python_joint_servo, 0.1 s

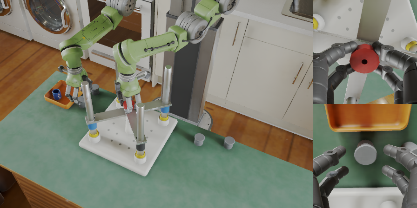R joints 10 -3 54 32 149 100 -41, 521 -276 65, 0 0 -100, -100 0 0, 55, tips 18 -35 146, 18 36 146, -18 36 146, -18 -36 147. L joints -22 20 35 47 134 128 33, 565 -2 186, -1 0 -100, 55 83 0, 20, tips 19 17 146, 18 -19 146, -18 -18 145, -18 18 145. Torso joints 847. Base. Camera 1264 419 1081, -62 -27 -74, -44 90 4
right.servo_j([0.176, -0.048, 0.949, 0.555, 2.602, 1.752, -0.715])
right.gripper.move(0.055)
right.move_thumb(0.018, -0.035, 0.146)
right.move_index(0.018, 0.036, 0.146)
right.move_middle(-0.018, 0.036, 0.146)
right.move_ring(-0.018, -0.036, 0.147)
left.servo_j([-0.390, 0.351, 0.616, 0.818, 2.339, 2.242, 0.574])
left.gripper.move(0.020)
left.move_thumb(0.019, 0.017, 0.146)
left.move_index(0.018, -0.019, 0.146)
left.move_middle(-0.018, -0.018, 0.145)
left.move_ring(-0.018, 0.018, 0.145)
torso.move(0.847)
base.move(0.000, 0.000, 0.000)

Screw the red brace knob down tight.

right.servo_j([0.175, -0.050, 0.950, 0.557, 2.602, 1.752, -0.714])
right.gripper.move(0.056)
right.move_thumb(0.018, -0.036, 0.146)
right.move_ring(-0.018, -0.035, 0.147)
left.servo_j([-0.392, 0.330, 0.679, 0.761, 2.349, 2.219, 0.101])
left.gripper.move(0.005)
left.move_thumb(0.018, 0.005, 0.141)
left.move_index(0.018, -0.001, 0.139)
left.move_middle(-0.018, -0.002, 0.139)
left.move_ring(-0.018, 0.002, 0.140)
